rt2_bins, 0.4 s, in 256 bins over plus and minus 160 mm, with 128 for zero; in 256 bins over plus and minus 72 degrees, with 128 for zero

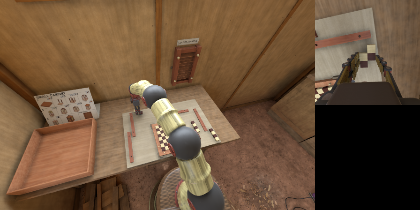R 744 238 70, 0 0 -100, 100 -7 0, 55. Base. Camera 58 182 969, 62 -12 -78, -18 -98 0

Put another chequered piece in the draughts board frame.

0 93 100 144 128 128 108 168 128 128 128
